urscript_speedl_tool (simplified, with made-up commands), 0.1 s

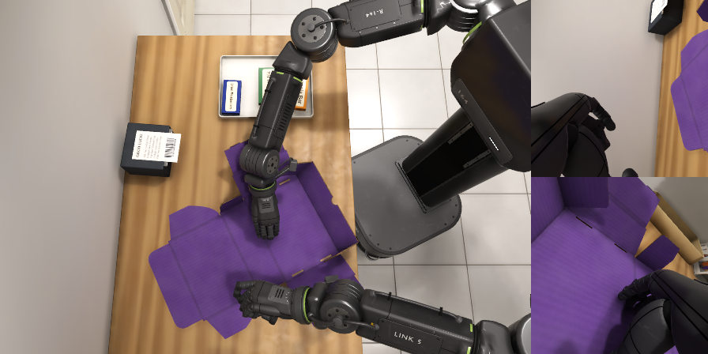R 12 1042 177, -1 100 -2, 15 -2 -99, 78, tips 13 -6 104, 18 84 105, 3 85 105, -10 85 102, -24 85 88. L -32 842 -38, -50 76 -41, 80 23 -55, 30, tips 13 -10 91, 13 -68 91, 5 -37 63, -9 -33 56, -18 -33 50. Base. Camera 1056, 0 96 26, 100 0 0

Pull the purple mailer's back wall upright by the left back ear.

right: speedl(in_tool([0.000, 0.000, 0.000, 0.00, 0.00, 0.00]), a=5)
right: rq_move(6)
right: set_thumb([0.000, 0.000, 0.000])
right: set_index([0.000, 0.000, 0.000])
right: set_middle([0.000, 0.000, 0.000])
right: set_ring([0.000, 0.000, 0.000])
right: set_little([0.000, 0.000, 0.000])
left: speedl(in_tool([0.079, 0.032, 0.057, -0.39, 0.46, 0.44]), a=5)
left: rq_move(160)
left: set_thumb([0.000, 0.000, 0.000])
left: set_index([0.000, 0.000, 0.000])
left: set_middle([0.000, 0.000, 0.000])
left: set_ring([0.000, 0.000, 0.000])
left: set_little([0.000, 0.000, 0.000])
set_base([0.000, 0.000, 0.00])
